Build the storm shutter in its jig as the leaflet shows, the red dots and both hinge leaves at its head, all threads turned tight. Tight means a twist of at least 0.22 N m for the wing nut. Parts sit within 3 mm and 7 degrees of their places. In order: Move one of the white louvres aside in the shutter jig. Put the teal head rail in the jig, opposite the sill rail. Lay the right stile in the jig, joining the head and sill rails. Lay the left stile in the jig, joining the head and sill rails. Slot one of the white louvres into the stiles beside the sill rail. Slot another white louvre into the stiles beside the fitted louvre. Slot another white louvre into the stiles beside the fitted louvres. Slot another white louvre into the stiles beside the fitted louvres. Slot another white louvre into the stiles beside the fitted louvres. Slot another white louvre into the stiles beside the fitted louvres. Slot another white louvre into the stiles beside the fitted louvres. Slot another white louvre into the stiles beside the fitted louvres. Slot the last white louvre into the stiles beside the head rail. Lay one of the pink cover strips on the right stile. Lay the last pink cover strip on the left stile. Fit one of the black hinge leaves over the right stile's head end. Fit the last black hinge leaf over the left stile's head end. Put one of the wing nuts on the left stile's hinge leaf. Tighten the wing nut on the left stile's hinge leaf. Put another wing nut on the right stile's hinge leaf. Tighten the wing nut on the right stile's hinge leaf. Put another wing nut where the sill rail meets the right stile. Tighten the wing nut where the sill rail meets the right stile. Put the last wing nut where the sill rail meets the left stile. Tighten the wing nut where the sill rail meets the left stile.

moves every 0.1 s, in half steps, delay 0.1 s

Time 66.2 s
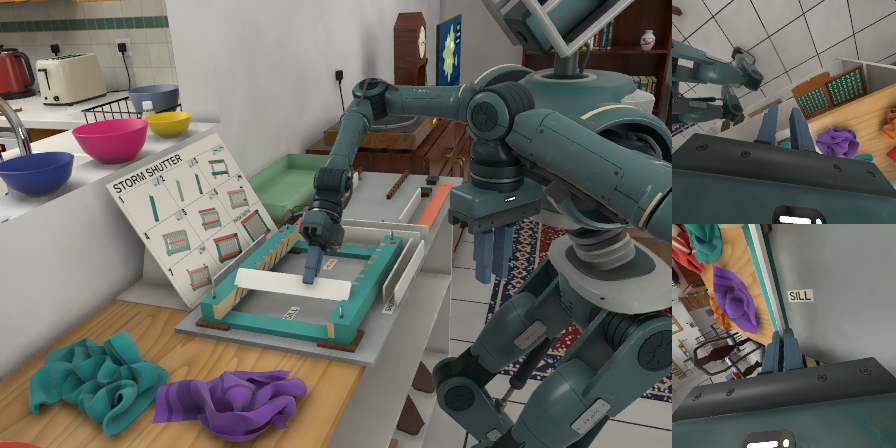C523 R479637495476570433524571566004e517570597 L545595418500600500412500452018e596568369

R492520481
R492520481
R494518483e489506475
R497514486
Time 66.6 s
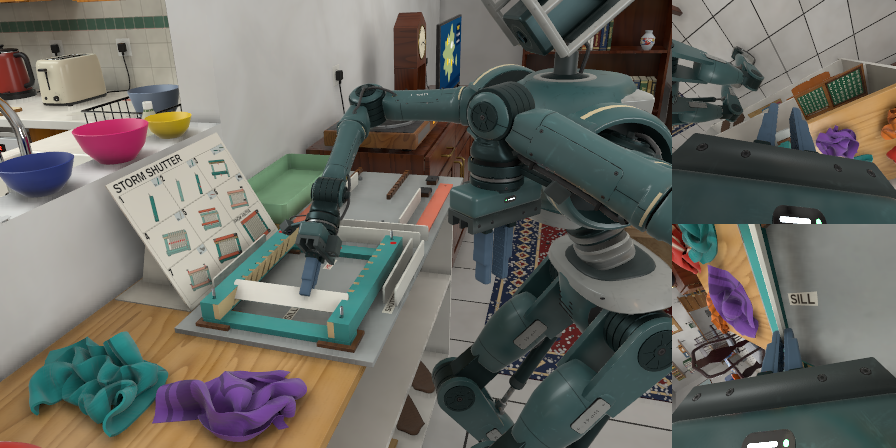C523 R477641491476570433524571566004e515573593 L545595418500600500412500452018e596568369

R496508491
hold
hold
hold
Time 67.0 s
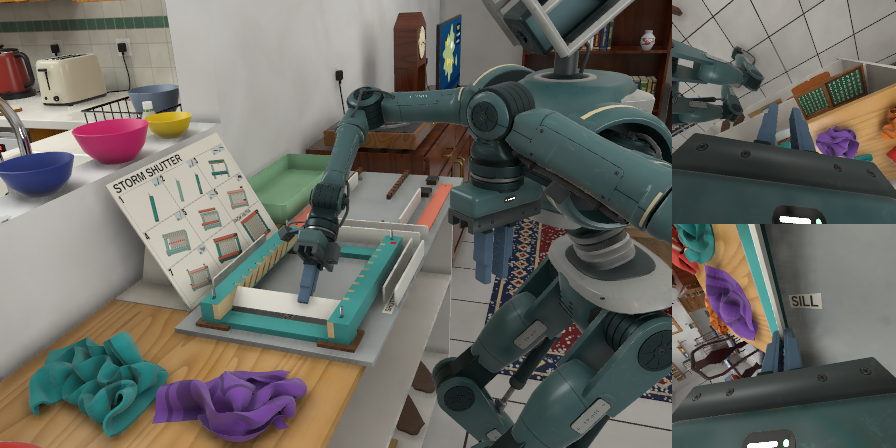C523 R476643489476570433524572566004e514573590 L545595418500600500412500452018e596568369

R500502500500500500514
hold
hold
hold
R501496503
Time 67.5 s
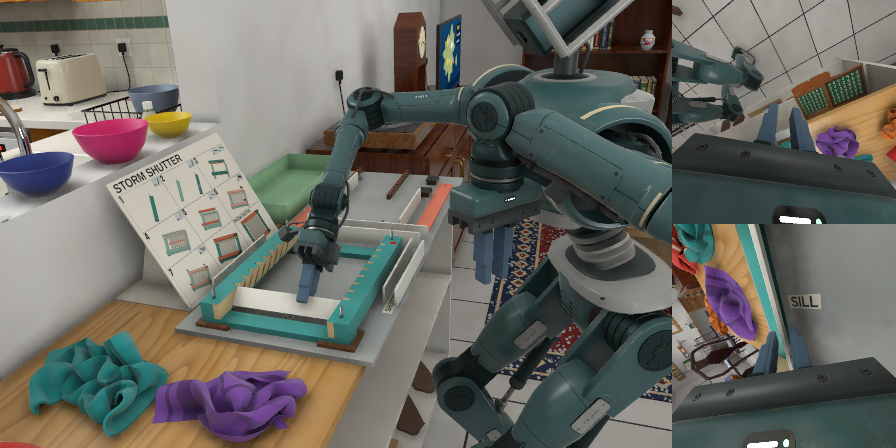C523 R476643489476570433524572566018e514574590 L545595418500600500412500452018e596568369

R503492507
R509482517503496499500
R516470524504492500500
R529462529508482498500
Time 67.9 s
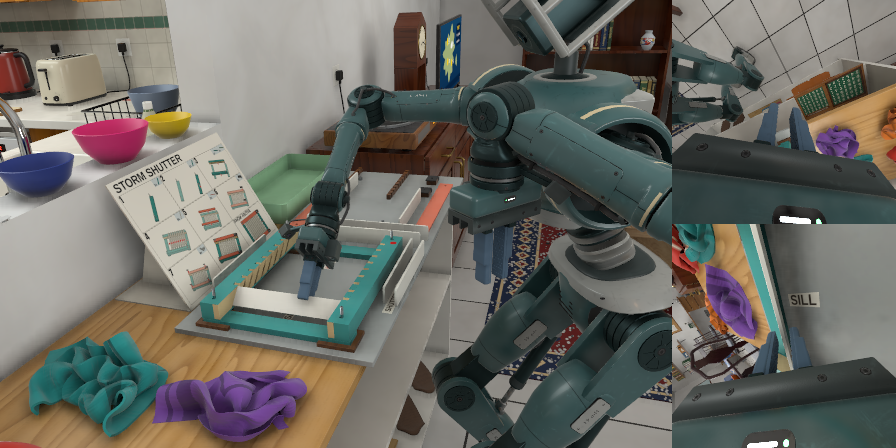C523 R477641490477570433523571567018e514572592 L545595418500600500412500452018e596568369

R547462531516468496500
R563468531524452496500
R575480531530442497500
R576492532532436501497
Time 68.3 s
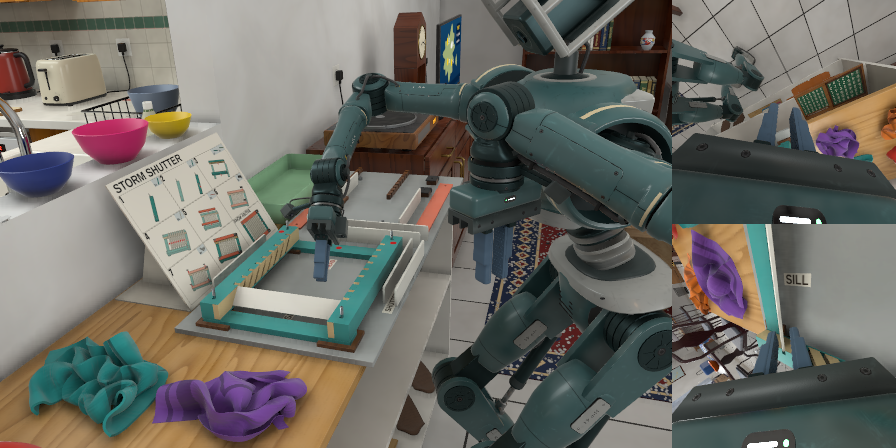C523 R486634497492578438509563577018e517567597 L545595418500600500412500452018e596568369

R579500531533434503500
R576504532534436506500
R573504534532436510500
R570504535528436515500e492468474
